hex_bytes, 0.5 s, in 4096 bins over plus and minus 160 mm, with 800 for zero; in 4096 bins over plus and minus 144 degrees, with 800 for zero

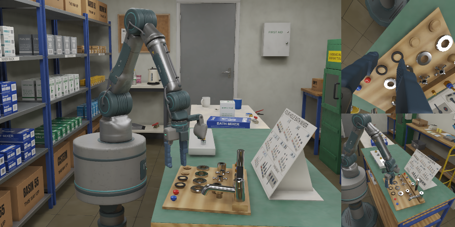R 45 443 1398, 8 100 3, 92 -8 39, 48. Base. Camera 528, 0 17 98, 100 0 0

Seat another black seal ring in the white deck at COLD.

7FE88B8D6800800800782800800800
